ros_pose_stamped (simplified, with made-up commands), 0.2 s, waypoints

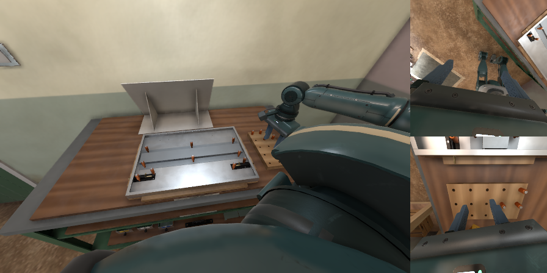R 238 -522 95, 2 0 -100, 95 -30 2, 49. L 333 249 372, 0 0 -100, 0 -100 0, 110. Base. Head -39 42. Camera 94 -53 486, 58 -47 -67, -63 -78 0
right_pose: {position: {x: 0.2377, y: -0.5220, z: 0.0949}, orientation: {x: 0.807, y: 0.590, z: 0.010, w: 0.007}}
right_gripper: {position: 0.0487}
left_pose: {position: {x: 0.3333, y: 0.2487, z: 0.3718}, orientation: {x: 1.000, y: 0.000, z: 0.000, w: 0.000}}
left_gripper: {position: 0.1100}
base: {forward: 0.0000, left: 0.0000, turn_left: 0.000}
head: {pan: -0.680, tilt: 0.731}

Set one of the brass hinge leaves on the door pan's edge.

right_pose: {position: {x: 0.2126, y: -0.5531, z: 0.0949}, orientation: {x: 0.735, y: 0.678, z: 0.006, w: 0.007}}
left_pose: {position: {x: 0.3331, y: 0.2494, z: 0.3717}, orientation: {x: 1.000, y: 0.000, z: 0.000, w: 0.000}}
base: {forward: -0.0001, left: -0.0002, turn_left: 0.000}
head: {pan: -0.678, tilt: 0.729}
